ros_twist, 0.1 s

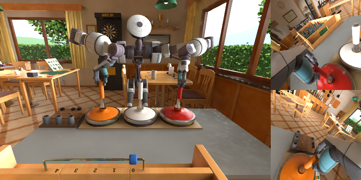R 683 -271 283, 1 0 -100, -41 -91 -1, 22, tips 20 38 152, 30 84 155, 5 77 154. L 679 284 281, 0 2 -100, -97 26 1, 23, tips 21 -37 153, 30 -82 155, 5 -79 154. Base. Camera 1563 -43 505, -96 1 -29, 1 100 1

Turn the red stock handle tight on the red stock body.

right_twist: {linear: {x: 0.000, y: 0.000, z: 0.000}, angular: {x: -0.01, y: 0.01, z: -1.15}}
right_gripper: {position: 0.007}
right_thumb: {thumb_x: 0.000, thumb_y: 0.000, thumb_z: 0.000}
right_index: {index_x: 0.000, index_y: 0.000, index_z: 0.000}
right_middle: {middle_x: 0.000, middle_y: 0.000, middle_z: 0.000}
left_twist: {linear: {x: -0.004, y: 0.004, z: -0.001}, angular: {x: -0.04, y: 0.03, z: -1.22}}
left_gripper: {position: 0.008}
left_thumb: {thumb_x: 0.000, thumb_y: 0.000, thumb_z: 0.000}
left_index: {index_x: 0.000, index_y: 0.000, index_z: 0.000}
left_middle: {middle_x: 0.000, middle_y: 0.000, middle_z: 0.000}
cmd_vel: {linear: {x: 0.000, y: 0.000}, angular: {z: 0.00}}
